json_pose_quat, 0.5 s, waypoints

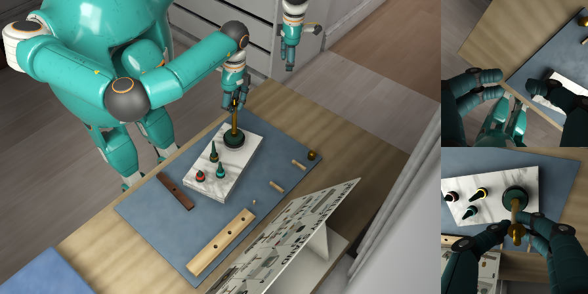R 391 108 202, 0 1 -100, -18 98 0, 3, tips 0 -11 145, 12 9 146, -12 9 146. L 402 340 223, 1 0 -100, 65 -76 0, 26, tips 0 22 129, 12 -21 130, -12 -21 131. Base. Camera 915 -478 980, -45 45 -77, 73 69 -2
{"right": {"position": [0.391, 0.108, 0.202], "rotation": [0.002, -0.093, 0.996, 0.002], "gripper": 0.003, "thumb": [0.000, -0.011, 0.145], "index": [0.012, 0.009, 0.146], "middle": [-0.012, 0.009, 0.146]}, "left": {"position": [0.402, 0.340, 0.223], "rotation": [0.001, 0.937, 0.348, 0.003], "gripper": 0.026, "thumb": [0.000, 0.022, 0.129], "index": [0.012, -0.021, 0.130], "middle": [-0.012, -0.021, 0.131]}, "base": [0.000, 0.000, 0.000]}

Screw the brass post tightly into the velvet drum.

{"right": {"position": [0.388, 0.109, 0.202], "rotation": [0.001, 0.389, 0.921, 0.002], "gripper": 0.000, "thumb": [0.000, 0.013, 0.132], "index": [0.012, -0.010, 0.137], "middle": [-0.012, -0.009, 0.137]}, "left": {"position": [0.401, 0.340, 0.223], "gripper": 0.025, "thumb": [0.000, 0.021, 0.129], "index": [0.012, -0.021, 0.131]}}
